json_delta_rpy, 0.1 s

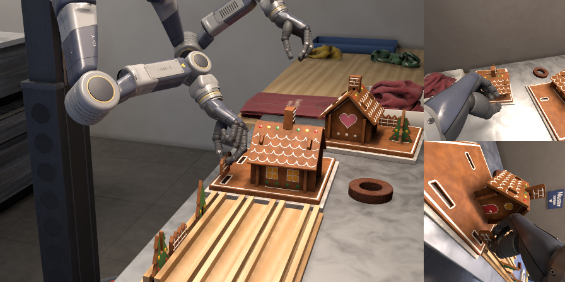R 443 -161 79, -1 -51 -86, 100 5 -4, 2, tips 16 39 123, 22 56 123, 3 55 122, -10 40 66, -22 39 60. L 514 282 252, 9 -49 -87, -98 -17 0, 12, tips 15 -33 124, 21 -60 125, 4 -61 125, -12 -61 121, -27 -63 109. Base. Camera 815 -1348 559, -31 89 -33, 95 32 0

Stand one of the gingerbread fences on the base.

{"right": {"position": {"x": -0.5, "y": 0.7, "z": -5.1}, "grip": 0.00}}
